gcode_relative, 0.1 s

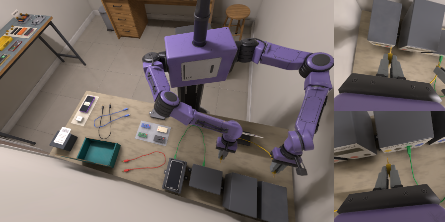R 536 67 961, 40 -14 -91, -34 -94 0, 12. L 633 275 1038, 40 -15 -91, -35 -94 0, 12. Base. Camera 671 -157 1851, -45 -5 -89, 9 99 -10

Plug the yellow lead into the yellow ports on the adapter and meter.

T1 G91 G1 X6.4 Y-2.9 Z-8.4 A0.0 B0.0 C0.0 S0.0
T2 G91 G1 X0.0 Y0.0 Z0.0 A0.0 B0.0 C0.0 S0.0
